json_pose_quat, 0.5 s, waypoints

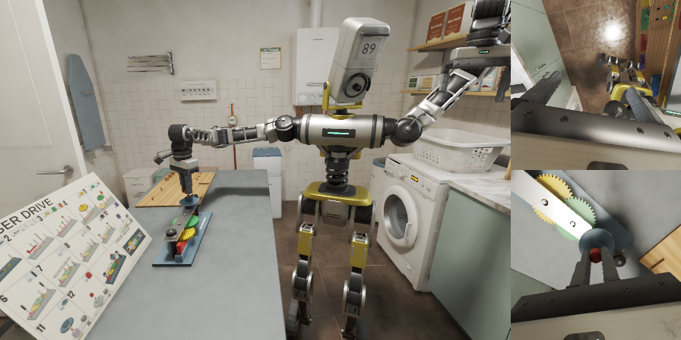R 408 -488 160, 0 0 -100, -28 -96 0, 19. L 229 332 466, 0 0 -100, 0 -100 0, 110. Base. Camera 1071 85 507, -87 -39 -32, -40 92 -3
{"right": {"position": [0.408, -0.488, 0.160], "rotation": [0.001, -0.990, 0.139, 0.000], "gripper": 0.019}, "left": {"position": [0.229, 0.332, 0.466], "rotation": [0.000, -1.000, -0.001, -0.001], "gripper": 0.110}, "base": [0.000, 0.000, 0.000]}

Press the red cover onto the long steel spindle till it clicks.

{"right": {"position": [0.408, -0.488, 0.149], "gripper": 0.000}, "left": {"position": [0.229, 0.332, 0.465]}}
